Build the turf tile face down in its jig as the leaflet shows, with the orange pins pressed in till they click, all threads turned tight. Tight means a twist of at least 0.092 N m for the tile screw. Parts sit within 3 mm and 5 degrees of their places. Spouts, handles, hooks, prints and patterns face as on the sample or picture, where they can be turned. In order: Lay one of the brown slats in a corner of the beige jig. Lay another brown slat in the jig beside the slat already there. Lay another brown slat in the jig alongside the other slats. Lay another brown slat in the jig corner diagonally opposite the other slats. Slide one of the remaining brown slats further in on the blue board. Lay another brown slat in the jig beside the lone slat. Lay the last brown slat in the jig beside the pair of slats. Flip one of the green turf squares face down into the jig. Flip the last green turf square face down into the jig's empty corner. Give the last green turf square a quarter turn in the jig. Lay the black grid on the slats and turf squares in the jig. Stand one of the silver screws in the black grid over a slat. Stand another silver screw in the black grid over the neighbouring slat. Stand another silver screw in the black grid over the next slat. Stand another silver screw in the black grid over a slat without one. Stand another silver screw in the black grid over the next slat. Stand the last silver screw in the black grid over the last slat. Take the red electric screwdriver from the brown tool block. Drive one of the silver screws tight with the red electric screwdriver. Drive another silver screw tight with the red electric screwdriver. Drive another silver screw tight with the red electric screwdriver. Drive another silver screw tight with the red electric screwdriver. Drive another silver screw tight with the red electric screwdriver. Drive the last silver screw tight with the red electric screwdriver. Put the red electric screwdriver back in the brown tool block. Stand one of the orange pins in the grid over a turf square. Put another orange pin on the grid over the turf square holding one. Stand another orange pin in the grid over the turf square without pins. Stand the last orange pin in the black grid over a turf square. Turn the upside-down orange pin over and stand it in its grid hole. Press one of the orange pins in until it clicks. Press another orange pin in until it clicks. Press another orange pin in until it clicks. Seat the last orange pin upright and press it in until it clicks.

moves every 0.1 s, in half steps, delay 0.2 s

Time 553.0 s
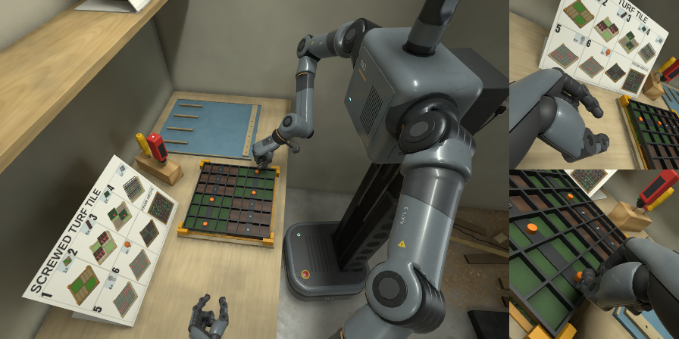C551 R509702421495600498401494484000t538561608i525544559m506540565r487537559e556624507 L476679288512540591598482495011t517473623i525435625m506456575r487460567e561612276

R500502500
Rt499503498
R499504497i500499500
R495510493
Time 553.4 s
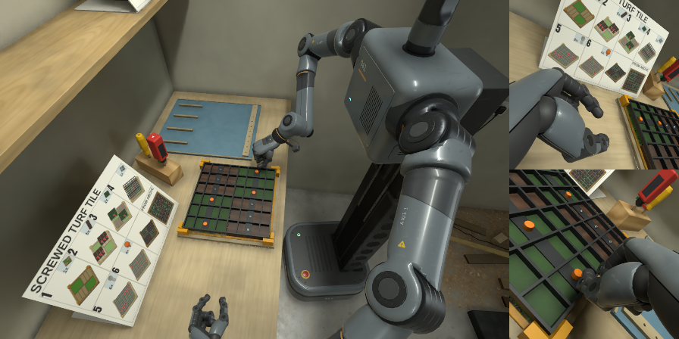C551 R509702421495600498401494484000t538561608i525544560m506540565r487537559e556623508 L476679288512540591598482495011t517473623i525435625m506456575r487460567e561612276

R493516489
R494520490t500503498
R497522494
R501524498
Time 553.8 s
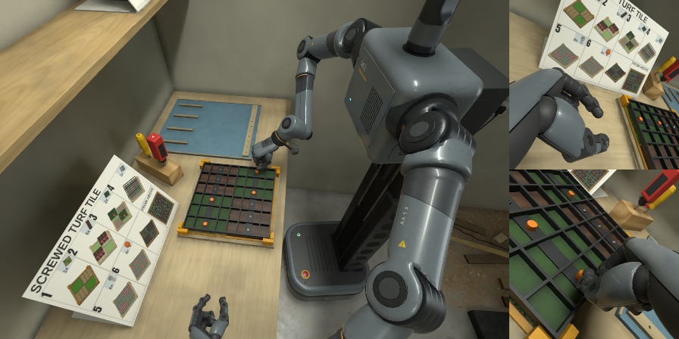C551 R509704420495600498401494484000t538561607i525544560m506540565r487537560e556625507 L476679288512540591598482495011t517473623i525435625m506456575r487460567e562612276

R505528503t500502499i500498500
R507532504t499500501i500498500
R505536503t499499502
R505540503t499497504
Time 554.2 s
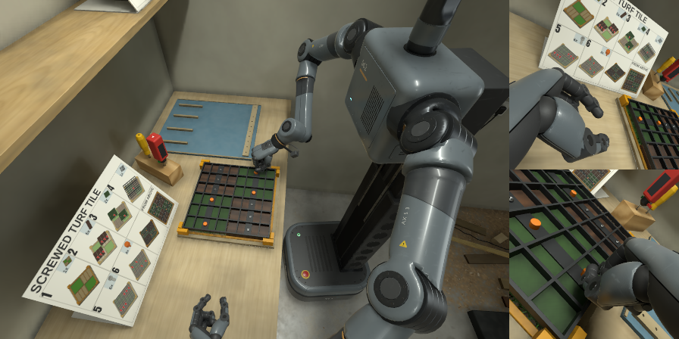C551 R508707419493600497402493484000t538567600i525544559m506540565r487537559e556627506 L476679288512540591598482495011t517473623i525435625m506456575r487460567e561612276

R504544505t500496506i500498500
R504544505t500495508i500499501e494512490
R504544505i500499501 L494504499
Rt500495511i500498500
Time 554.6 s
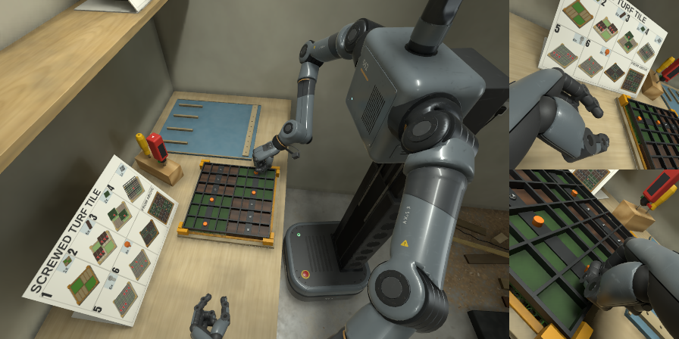C551 R509709418491599495402490485000t537568595i525545558m506540565r487537559e557628505 L477679289512540591598482495011t517473623i525435625m506456575r487460567e561612276

R494502499501500498500t500494512i500498500
Rt499493514 L491504499
Rt499492513
R499516502t499493511i500499499
